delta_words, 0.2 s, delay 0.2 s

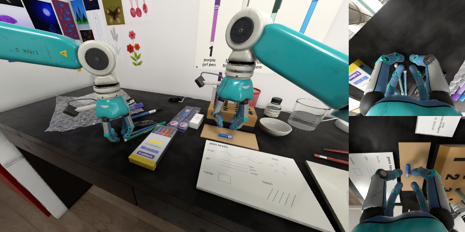R 149 192 301, 0 100 -1, 92 0 39, 30, tips 0 -22 123, 22 0 123, 0 22 123, -22 0 123. L -166 240 303, 0 100 -1, -98 0 18, 20, tips 0 17 123, 17 0 123, 0 -17 123, -17 0 123. Camera 253, 0 50 87, 100 0 0

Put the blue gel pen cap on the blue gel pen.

R close 1t500500499i501500500m500500500r501500500 L right 7 up 7 near 9 open 1t500500500m500500500r500500500
